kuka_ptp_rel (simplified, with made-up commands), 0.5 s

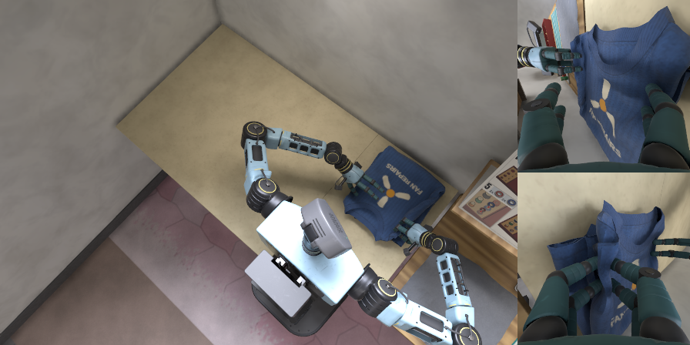R joints 45 76 -68 120 104 -51 -58, 381 -171 68, 3 63 -78, 4 77 63, 2, tips 19 -9 127, 19 9 128, -19 11 130, -19 -8 127. L joints 57 54 -81 116 102 -36 -46, 402 9 103, 4 -82 -57, -3 57 -82, 112, tips 18 65 131, 19 -66 131, -19 -66 131, -19 65 131. Torso joints 671. Base. Camera -130 -108 1700, 18 29 -94, 69 -72 -9

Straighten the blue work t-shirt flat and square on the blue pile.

R: PTP_REL {A1 -2.56, A2 0.75, A3 0.86, A4 -2.81, A5 7.51, A6 1.12, A7 -9.81}
R: GRIP(0.0)
L: SET_thumb({thumb_x -0.1, thumb_y 0.3, thumb_z -1.1})
